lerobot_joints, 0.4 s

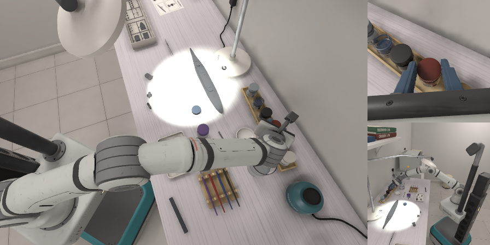R joints -36 58 59 59 39 94, 662 576 67, 13 75 -64, 99 -16 1, 38. Torso joints 350. Camera 515 190 718, -23 36 -91, 90 43 -6
{"j1.pos": -35.5, "j2.pos": 58.4, "j3.pos": 59.2, "j4.pos": 59.1, "j5.pos": 38.8, "j6.pos": 94.2, "grip.pos": 35, "t1.pos": 349.9}

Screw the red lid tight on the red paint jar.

{"j1.pos": -39.0, "j2.pos": 54.8, "j3.pos": 69.6, "j4.pos": 69.2, "j5.pos": 20.2, "j6.pos": 95.9, "grip.pos": 26, "t1.pos": 349.1}
